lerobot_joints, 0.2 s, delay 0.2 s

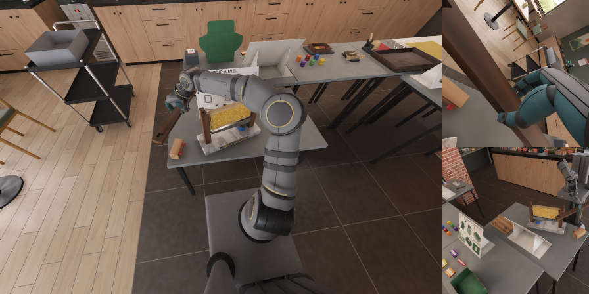R joints 21 39 65 85 -29 38 -27, 533 266 306, 18 -5 -98, 41 91 3, 35, tips 13 15 105, 17 62 105, 4 62 105. Torso joints 572. Base. Camera 9 149 771, 54 -8 -84, -15 -99 0
{"j1.pos": 21.4, "j2.pos": 39.1, "j3.pos": 64.6, "j4.pos": 85.3, "j5.pos": -28.7, "j6.pos": 38.4, "j7.pos": -27.5, "grip.pos": 43, "thumb_x.pos": 13.3, "thumb_y.pos": 14.6, "thumb_z.pos": 104.6, "index_x.pos": 17.5, "index_y.pos": 61.5, "index_z.pos": 105.0, "middle_x.pos": 3.8, "middle_y.pos": 61.9, "middle_z.pos": 105.3, "t1.pos": 571.9, "forward.pos": 0.0, "left.pos": 0.0, "turn_left.pos": 0.0}

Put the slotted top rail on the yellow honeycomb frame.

{"j1.pos": 37.9, "j2.pos": 28.3, "j3.pos": 68.8, "j4.pos": 87.9, "j5.pos": -22.1, "j6.pos": 41.3, "j7.pos": -21.3, "grip.pos": 25, "thumb_x.pos": 14.4, "thumb_y.pos": 37.3, "thumb_z.pos": 99.1, "index_x.pos": 17.7, "index_y.pos": 47.2, "index_z.pos": 102.0, "middle_x.pos": 3.2, "middle_y.pos": 54.3, "middle_z.pos": 103.0, "t1.pos": 572.0, "forward.pos": -0.1, "left.pos": 0.0, "turn_left.pos": 0.0}
